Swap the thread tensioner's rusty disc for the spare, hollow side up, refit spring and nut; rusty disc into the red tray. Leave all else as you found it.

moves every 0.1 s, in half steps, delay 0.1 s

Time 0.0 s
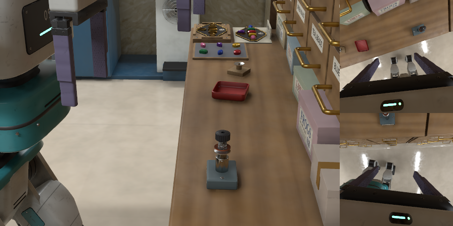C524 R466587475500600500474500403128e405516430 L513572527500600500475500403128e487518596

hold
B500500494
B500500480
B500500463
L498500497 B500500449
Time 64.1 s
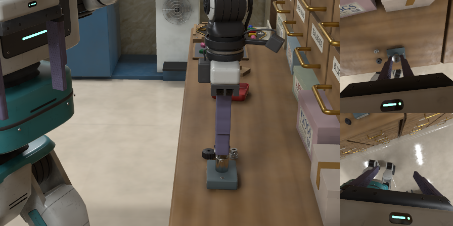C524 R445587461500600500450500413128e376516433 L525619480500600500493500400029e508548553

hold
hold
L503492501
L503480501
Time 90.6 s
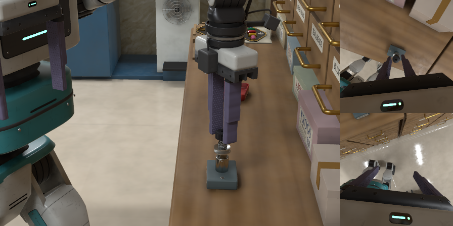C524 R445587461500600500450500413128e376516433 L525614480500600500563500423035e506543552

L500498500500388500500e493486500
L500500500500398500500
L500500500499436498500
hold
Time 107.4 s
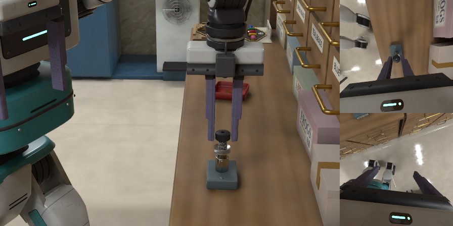C524 R445587461500600500450500413128e376516433 L525614480500600500600500492026e505542552

L500500500500500500495
hold
L500500500500524500500
L500500500500568500500e504504502
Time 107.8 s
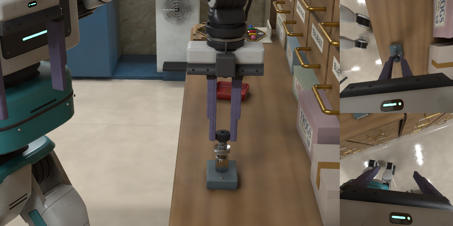C524 R445587461500600500450500413128e376516433 L525614480500600500599500485026e505542553

L500500500500600500500
L500500500500608500500
L500500500500608500500e507512503
L500500500500610500500
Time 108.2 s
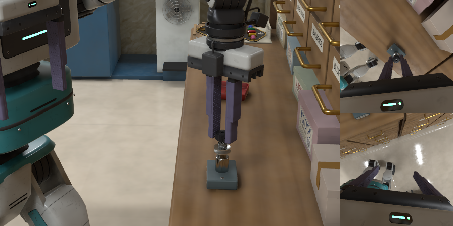C524 R445587461500600500450500413128e376516433 L525614480500600500560500420026e507545553

L500500500500610500500
L502500499500610500500e504510502
L502500499500610500500
L502500499500610500500
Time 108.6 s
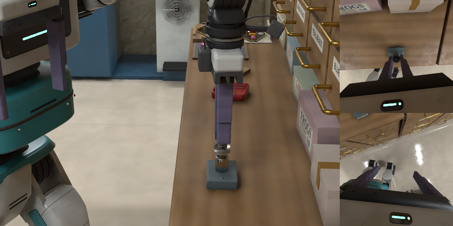C524 R445587461500600500450500413128e376516433 L525614480500600500481500402026e508547554

L502500499500610500500e503508501
L502500499500610500500
L502500499500608500500
L502500499500608500500e503508501
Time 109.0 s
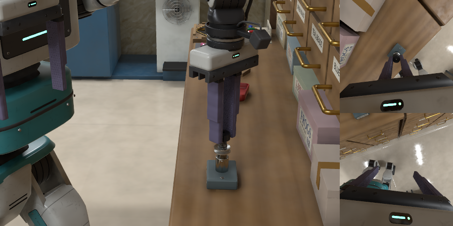C524 R445587461500600500450500413128e376516433 L525614480500600500415500447026e509550554

L501500497500610500500
L501500497500610500500
L501500497498610501500e503506501
L499500498498610501500
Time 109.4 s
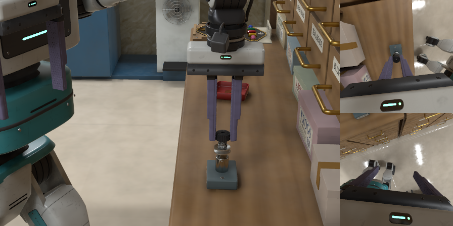C524 R445587461500600500450500413128e376516433 L525614480500600500404500527025e510552553

L500500500499600498500
L500500500500582500500
L500500500500556500500e499500498
L500500500500526500500
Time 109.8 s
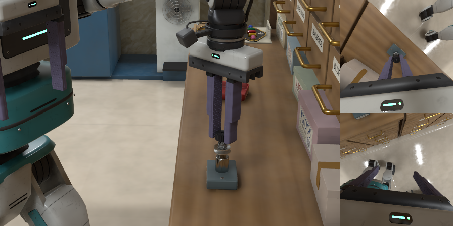C524 R445587461500600500450500413128e376516433 L525614480500600500436500577025e510553553

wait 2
L500500500500502500540
L500500500500502500540
L500500500500502500540
L500500500500500500540
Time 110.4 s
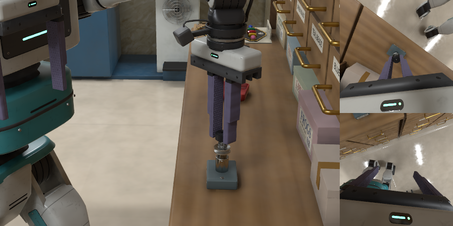C524 R445587461500600500450500413128e376516433 L525614480500600500438500579025e510553553

L500500500500500500539
hold
hold
hold
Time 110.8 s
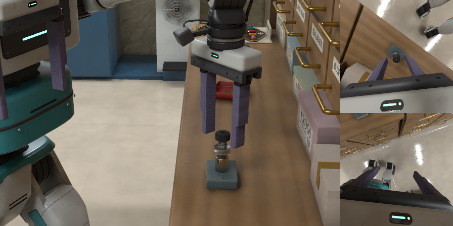C524 R445587461500600500450500413128e376516433 L525614480500600500438500579065e510553553

hold
hold
L500498500
L500486500
L500468500
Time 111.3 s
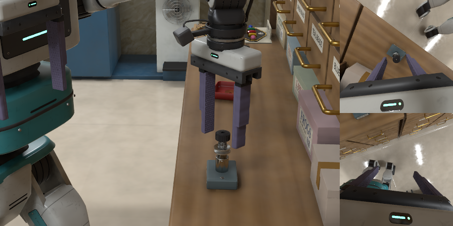C524 R445587461500600500450500413128e376516433 L525614480500600500438500579070e510552553

L494440506500496500500
L485420514500490500500
L464424534500476500500e500452535
L445440552500462500500e511452559
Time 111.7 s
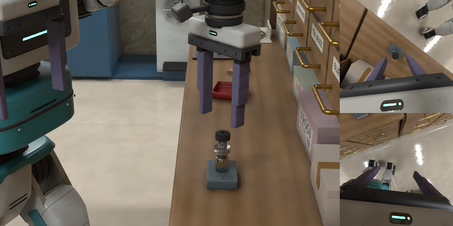C524 R445587461500600500450500413128e376516433 L522600482500600500434500575070e509545557

L437454562500456500500e512460565
L438464559501458502500e508468559
L452474544501468502500
L468484529501478502500
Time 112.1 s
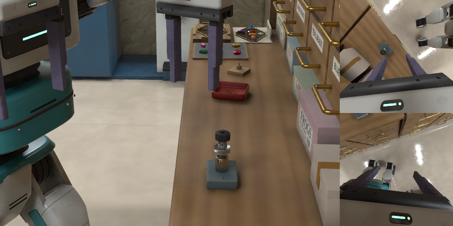C524 R445587461500600500450500413128e376516433 L510590495501600499414501552070e511537569

L485494514
hold
hold
hold
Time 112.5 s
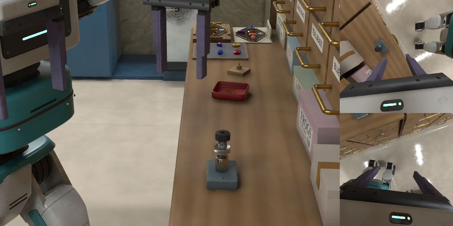C524 R445587461500600500450500413128e376516433 L507589497500600500411500546070e511536571

hold
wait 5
L500500500500498500500
hold
L500500500500500500500
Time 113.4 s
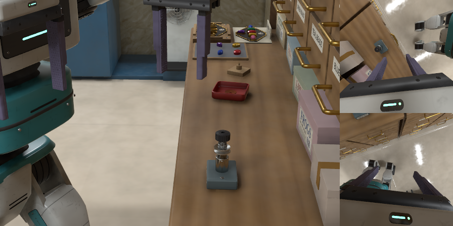C524 R445587461500600500450500413128e376516433 L507589497500600500411500545070e511536571

hold
hold
hold
hold
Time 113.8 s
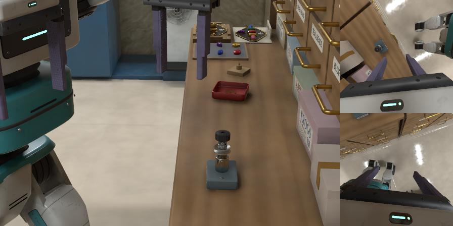C524 R445587461500600500450500413128e376516433 L507589497500600500411500546070e511536571

done
